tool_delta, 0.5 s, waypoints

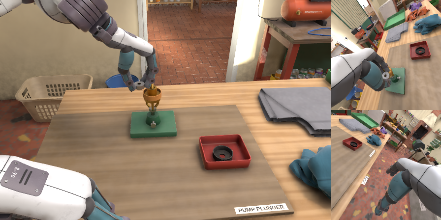R -135 364 196, 0 100 0, 100 0 3, 119, tips 21 -14 152, 30 130 154, 6 130 155. L -77 375 656, -1 100 0, -82 0 -58, 22, tips 22 -37 153, 33 -79 154, 8 -79 154. Camera 581, 0 58 81, 100 0 0

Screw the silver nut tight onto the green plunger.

R500500500 L486448497500500500486t501486496i499506498m500508497
